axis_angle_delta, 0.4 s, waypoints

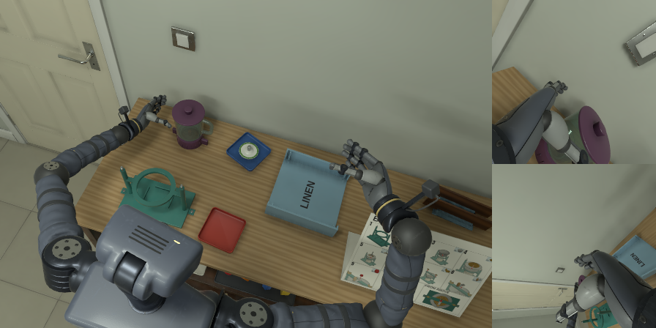R 437 -309 667, 29 96 3, 88 -26 -39, 96, tips 15 -12 123, 21 106 124, 4 106 125, -13 107 122, -28 104 102. L 760 287 170, 50 -86 -12, -84 -51 20, 96, tips 15 36 106, 21 -129 107, 4 -130 108, -13 -131 104, -30 -123 86. Base. Camera -96 -194 1399, 51 9 -85, 31 -95 8

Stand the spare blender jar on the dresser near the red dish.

right position: 0.0 0.0 0.0
left position: -1.4 1.3 -2.7; rotation: 0.80 -0.20 -0.56 20.8; thumb: 0.0 0.0 0.0; index: 0.0 -0.1 0.1; middle: 0.0 0.0 0.0; ring: 0.0 0.0 0.0; little: -0.1 -0.2 -0.3
base: 0.0 0.0 0.0
